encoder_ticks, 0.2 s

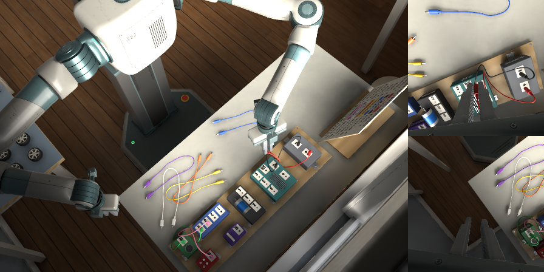R joints 115 85 -124 124 -93 80 -97, 424 -483 208, 0 1 -100, 70 71 1, 22. L joints 90 26 -108 100 80 -68 61, 626 93 142, 13 -4 -99, 27 96 0, 11. Torso joints 798. Base. Camera 937 -375 1589, -33 21 -92, 68 73 -7
3355,3011,634,3453,985,2962,946,22,3077,2348,816,3183,2958,1275,2738,11,798,0,0,2048

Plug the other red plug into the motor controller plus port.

3355,3011,634,3453,986,2963,946,22,3056,2400,815,3204,2776,1403,2694,0,797,0,0,2048
